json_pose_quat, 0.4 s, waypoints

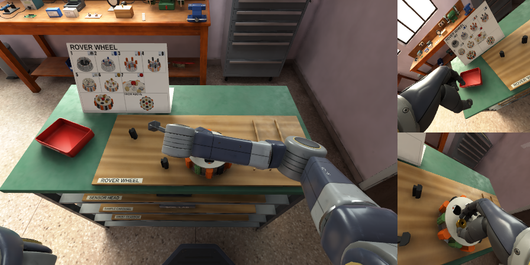R 449 5 97, 0 0 -100, 87 -50 0, 22, tips 16 29 124, 24 66 125, 6 66 125, -10 40 65, -21 39 58. L 357 500 302, 0 0 -100, -100 0 0, 25, tips 15 -19 125, 15 -75 126, 6 -44 75, -10 -40 66, -21 -39 59. Base. Head 0 52. Camera 108 3 637, 61 0 -79, 0 -100 0
{"right": {"position": [0.449, 0.005, 0.097], "rotation": [0.002, -0.866, -0.501, -0.001], "gripper": 0.022, "thumb": [0.016, 0.029, 0.124], "index": [0.024, 0.066, 0.125], "middle": [0.006, 0.066, 0.125], "ring": [-0.010, 0.040, 0.065], "little": [-0.021, 0.039, 0.058]}, "left": {"position": [0.357, 0.500, 0.302], "rotation": [0.001, 0.707, -0.707, 0.000], "gripper": 0.025, "thumb": [0.015, -0.019, 0.125], "index": [0.015, -0.075, 0.126], "middle": [0.006, -0.044, 0.075], "ring": [-0.010, -0.040, 0.066], "little": [-0.021, -0.039, 0.059]}, "base": [0.000, 0.000, 0.000], "head": [0.002, 0.907]}

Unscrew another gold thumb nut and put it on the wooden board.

{"right": {"position": [0.449, 0.004, 0.095], "rotation": [-0.001, -0.862, -0.506, -0.002], "gripper": 0.004, "thumb": [0.017, 0.048, 0.118], "index": [0.023, 0.058, 0.123], "middle": [0.006, 0.057, 0.121], "ring": [-0.010, 0.040, 0.064], "little": [-0.021, 0.039, 0.057]}, "left": {"position": [0.358, 0.500, 0.303], "ring": [-0.009, -0.040, 0.066], "little": [-0.021, -0.039, 0.060]}, "head": [0.018, 0.901]}
